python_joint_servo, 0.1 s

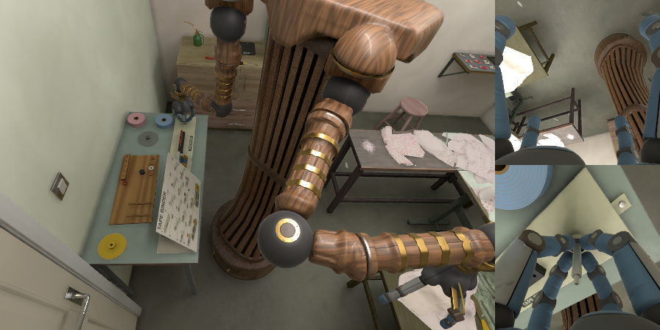R joints -38 -6 131 75 5 -79 124, 11 -707 50, 0 0 -100, -78 62 -1, 18, tips 0 -19 179, 18 -1 179, 0 18 178, -18 0 178. L joints 14 82 87 125 -86 -97 21, 218 690 601, 0 0 -100, 94 -34 0, 195, tips 0 110 179, 110 0 179, 0 -110 179, -110 0 179. Torso joints 757. Base. Camera 734 451 1339, -48 -38 -79, -71 70 10
right.servo_j([-0.662, -0.103, 2.291, 1.308, 0.084, -1.374, 2.166])
right.gripper.move(0.018)
right.move_thumb(0.000, -0.019, 0.179)
right.move_index(0.018, -0.001, 0.179)
right.move_middle(0.000, 0.018, 0.178)
right.move_ring(-0.018, 0.000, 0.178)
left.servo_j([0.251, 1.439, 1.517, 2.188, -1.494, -1.692, 0.362])
left.gripper.move(0.195)
left.move_thumb(0.000, 0.110, 0.179)
left.move_index(0.110, 0.000, 0.179)
left.move_middle(0.000, -0.110, 0.179)
left.move_ring(-0.110, 0.000, 0.179)
torso.move(0.757)
base.move(0.000, 0.000, 0.000)

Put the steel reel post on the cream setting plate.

right.servo_j([-0.612, -0.107, 2.230, 1.309, 0.092, -1.374, 1.764])
right.gripper.move(0.037)
right.move_thumb(0.000, -0.027, 0.179)
right.move_index(0.029, -0.001, 0.179)
right.move_middle(0.000, 0.028, 0.179)
right.move_ring(-0.030, 0.000, 0.178)
